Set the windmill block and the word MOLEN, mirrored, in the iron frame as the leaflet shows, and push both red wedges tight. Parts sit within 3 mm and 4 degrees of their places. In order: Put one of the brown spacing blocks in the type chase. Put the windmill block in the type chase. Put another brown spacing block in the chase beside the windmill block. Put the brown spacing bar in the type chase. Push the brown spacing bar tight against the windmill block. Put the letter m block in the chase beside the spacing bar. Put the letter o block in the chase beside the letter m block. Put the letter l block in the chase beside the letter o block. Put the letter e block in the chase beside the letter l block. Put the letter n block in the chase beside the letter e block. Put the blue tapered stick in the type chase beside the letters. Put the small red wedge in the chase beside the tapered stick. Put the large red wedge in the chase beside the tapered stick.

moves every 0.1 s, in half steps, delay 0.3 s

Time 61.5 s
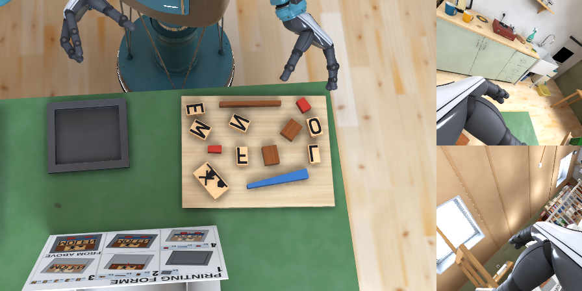C573 R463749382560495420421483442096t515488623i521606624m504606625e392792439 L565773372486536408407462499096t515512623i521394624m504394625e608767446

hold
R502494502e510518493 L500494502
R502482504e537542482 L502482502e499474514
R502466504e557550482 L502466502e498450524
R502452504e569538488 L502454504e496436526
R502444502498500500500e572524495 L500444504498500500500e494430524
R500450500e564510500 L500448500e495434520
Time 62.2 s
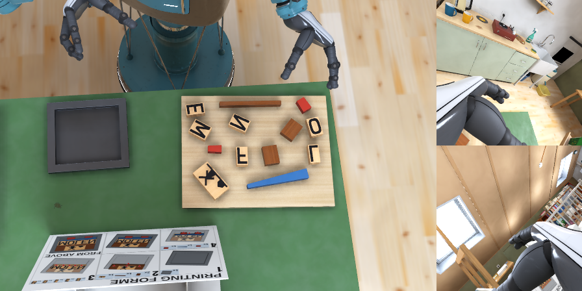C573 R463746382560495420421483442096t515488623i521606624m504606625e396796437 L565771373486536408407462499096t515512623i521394624m504394625e608765447

R500458498e552500505 L500458498e497442516
R500460498e550494507 L500460500e497446512
R500460498e552492509 L500458500e497444512
R500460498e553492511 L500460500e495444512
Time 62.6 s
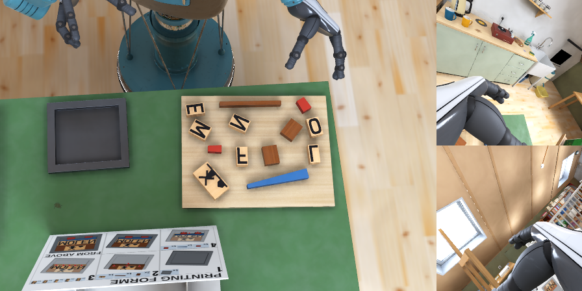C573 R463734383560495420421482442096t515488623i521606624m504606625e410801435 L565759373486536408407462499096t515512623i521394624m504394625e607751452

R498462498e561492512 L498462498e495444512
R498470498502500500500e567496514 L498466496502500500500e495448508
R500482496e569504518 L500480496e498458504
R500494496e553510513 L500494498e500478504
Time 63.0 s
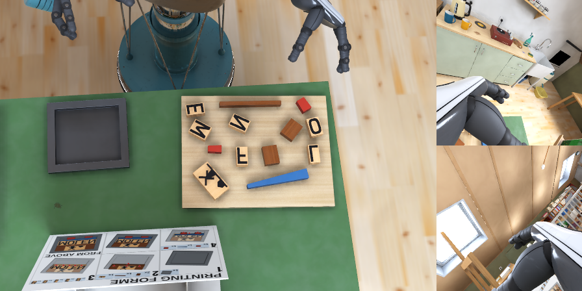C573 R463726382560494420421482442096t515488623i521606624m504606625e421799437 L565751373486536408407462499096t515512623i521394624m504394625e606739455

Re528508506
L498500500
hold
hold
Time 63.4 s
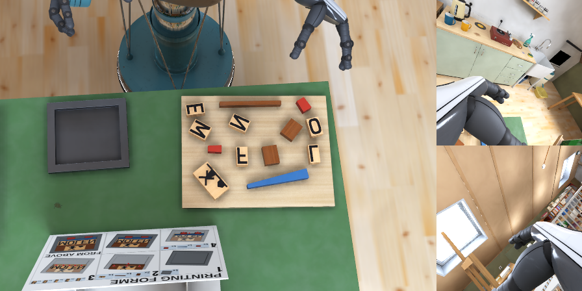C573 R463723382560495420421483441096t515488623i521606624m504606625e434800441 L565748372486537408407462499096t515512623i521394624m504394625e605730456

B499497497
R500500500 B495486488
B490472476
B487464470
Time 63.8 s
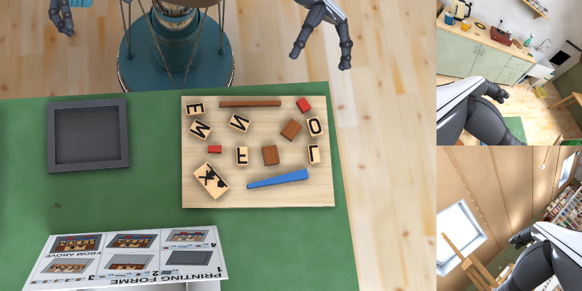C573 R462723382560495420421482442096t515488623i521606624m504606625e435800441 L565747372486537408407462499096t515512623i521394624m504394625e605730456

B489467472
B493479483
hold
hold
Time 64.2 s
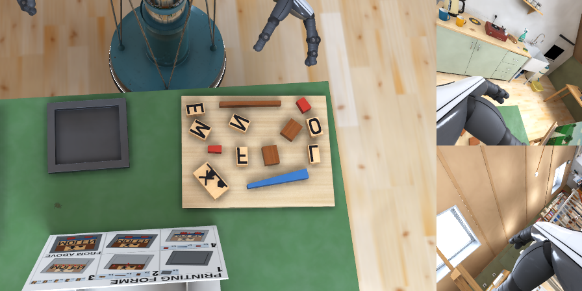C573 R443723393554495416417483448096t515488623i521606624m504606625e423800451 L545747376480536409407463506096t515512623i521394624m504394625e594730456

hold
hold
hold
hold
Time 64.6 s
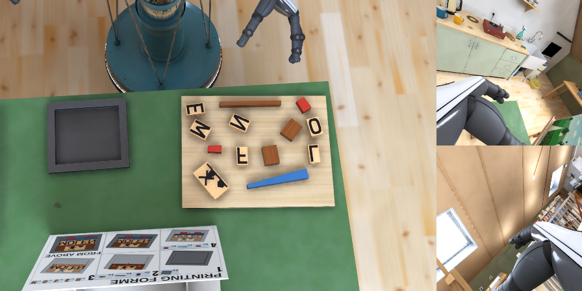C573 R440723395552495415416482449096t515488623i521606624m504606625e417800457 L541748377478537410408462507096t515512623i521394624m504394625e588730457

hold
hold
hold
L500500500
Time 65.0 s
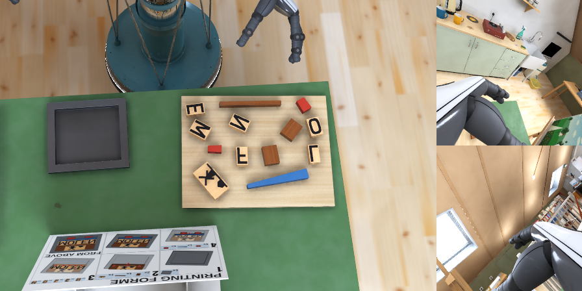C573 R439723396552495415416482449096t515488623i521606624m504606625e417800457 L541747377478536410408462507096t515512623i521394624m504394625e588730457

hold
Li499500500m500507500
Li497500500m500533494
Li495500500m501555473
Li495500500m502550457
Lm502527461
